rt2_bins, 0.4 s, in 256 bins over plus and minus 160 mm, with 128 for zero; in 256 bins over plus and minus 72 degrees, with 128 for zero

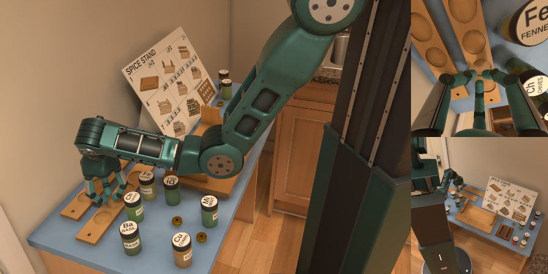R 465 -241 44, 0 0 -100, -7 100 0, 13, tips 0 -15 153, 12 7 152, -13 7 153. Base. Camera 429 467 680, -26 -78 -57, -94 33 -3

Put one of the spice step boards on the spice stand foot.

0 121 114 148 128 128 112 149 128 110 128 144 137 128 113 137 128 128 128 128
